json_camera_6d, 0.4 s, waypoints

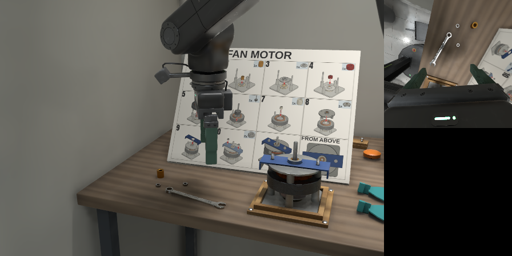R 32 37 811, 1 95 31, -5 -31 95, 110. Base. Camera 383, -2 -95 -30
{"arm": {"position": [0.032, 0.037, 0.811], "rotation": [-0.998, 0.028, -0.049, -0.055, -0.305, 0.951], "gripper": 0.110}, "base": [0.000, 0.000, 0.000]}

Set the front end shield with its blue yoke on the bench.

{"arm": {"position": [0.169, -0.012, 0.748], "rotation": [-0.955, -0.069, 0.289, 0.297, -0.292, 0.909], "gripper": 0.110}, "base": [0.000, 0.000, 0.000]}
